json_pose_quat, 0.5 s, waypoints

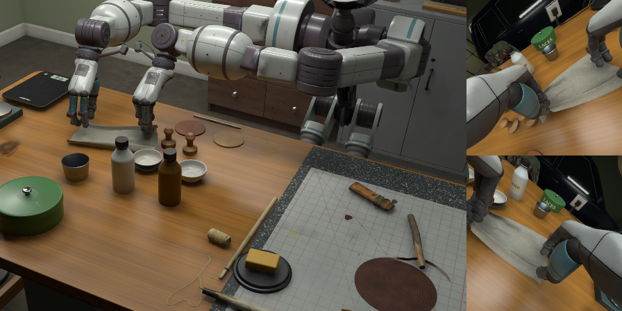R 685 -607 954, 4 2 -100, 98 17 5, 32, tips 21 32 153, 30 84 155, 5 85 154. L 653 -420 968, 1 0 -100, -99 -12 -1, 0, tips 20 -47 154, 29 -63 155, 6 -62 154. Camera 1947 360 1840, -78 -31 -54, -40 91 6
{"right": {"position": [0.685, -0.607, 0.954], "rotation": [0.011, 0.642, 0.766, 0.020], "gripper": 0.032, "thumb": [0.021, 0.032, 0.153], "index": [0.030, 0.084, 0.155], "middle": [0.005, 0.085, 0.154]}, "left": {"position": [0.653, -0.420, 0.968], "rotation": [0.004, -0.749, 0.663, -0.004], "gripper": 0.000, "thumb": [0.020, -0.047, 0.154], "index": [0.029, -0.063, 0.155], "middle": [0.006, -0.062, 0.154]}}

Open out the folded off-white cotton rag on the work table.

{"right": {"position": [0.684, -0.607, 0.941], "thumb": [0.022, 0.031, 0.153], "index": [0.030, 0.085, 0.155], "middle": [0.005, 0.084, 0.155]}, "left": {"thumb": [0.025, -0.075, 0.143], "index": [0.029, -0.044, 0.147], "middle": [0.007, -0.054, 0.150]}}
